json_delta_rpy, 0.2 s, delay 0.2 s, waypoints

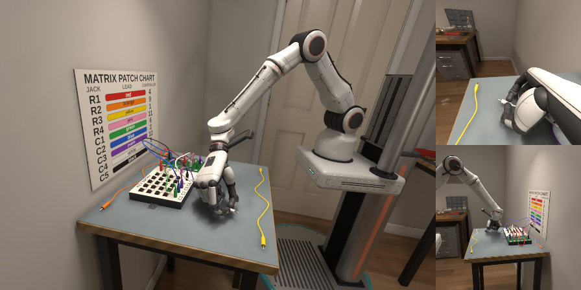R 533 359 14, -42 28 -86, 56 83 -1, 0, tips 25 52 154, 27 77 156, 9 63 89, -14 59 80, -31 59 73. Base. Camera 587 861 413, 0 -94 -34, -100 -3 9

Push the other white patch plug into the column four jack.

{"arm": {"position": {"x": -0.6, "y": -0.9, "z": 13.6}, "rotation": {"roll": -0.2, "pitch": 0.1, "yaw": -0.3}, "thumb": {"thumb_x": 0.9, "thumb_y": 9.1, "thumb_z": -3.9}, "index": {"index_x": 1.7, "index_y": -9.3, "index_z": -5.0}, "middle": {"middle_x": 0.0, "middle_y": 1.0, "middle_z": -0.6}, "ring": {"ring_x": 0.0, "ring_y": 1.4, "ring_z": -1.0}, "little": {"little_x": 0.7, "little_y": -0.3, "little_z": -0.1}}, "base": {"forward": 0.2, "left": -0.4, "turn_left": 0.0}}
